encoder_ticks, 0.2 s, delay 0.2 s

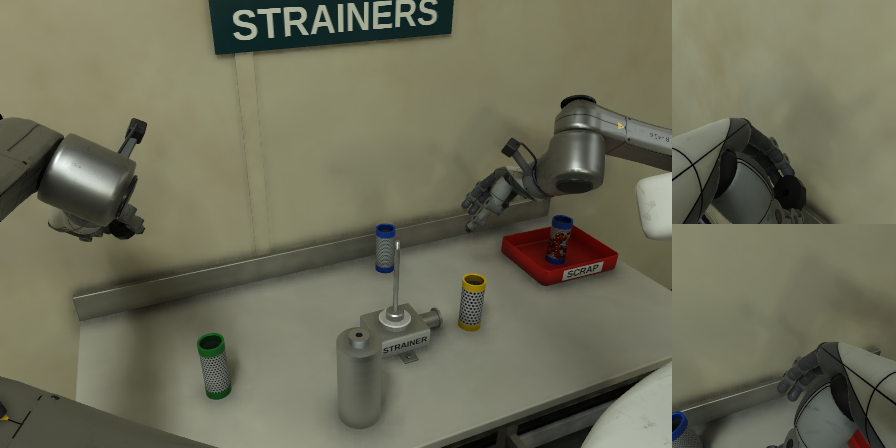R joints 66 77 -40 120 -121 82 -66, 618 -239 120, 42 45 -79, 73 -69 0, 58, tips 13 14 134, 25 88 135, 7 88 136, -11 43 71. L joints 125 84 -118 92 -93 41 -83, 719 345 218, 47 -48 -74, -71 -70 0, 32, tips 14 -25 134, 25 -73 135, 7 -73 135, -11 -47 60. Torso joints 503. Base. Camera -29 402 574, 77 -42 -47, -49 -87 -2
2802,2920,1592,3419,667,2980,1298,58,13,14,134,25,88,135,7,88,136,-11,43,71,3472,3006,711,3095,994,2519,1104,32,14,-25,134,25,-73,135,7,-73,135,-11,-47,60,503,0,0,2048

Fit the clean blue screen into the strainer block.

2847,2789,1558,3322,636,2941,1224,58,12,14,134,25,88,135,7,88,135,-11,44,72,3472,3007,711,3096,995,2519,1103,17,11,-49,127,24,-61,131,7,-62,131,-11,-47,60,503,0,0,2048
